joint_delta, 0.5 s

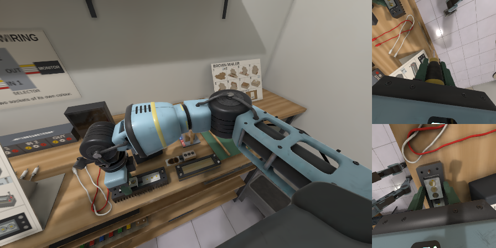R joints 119 0 -98 85 -87 82 -5, 451 82 49, -1 1 -100, 100 -1 -1, 47. L joints 156 71 -97 127 118 -105 114, 348 319 260, 1 0 -100, -82 57 -1, 29. Torso joints 406. Base. Head -21 39. Camera 193 -31 473, 72 -28 -63, -36 -93 0

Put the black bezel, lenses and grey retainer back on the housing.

R534513512513531515497500 L501500500500501500500471 B500500500
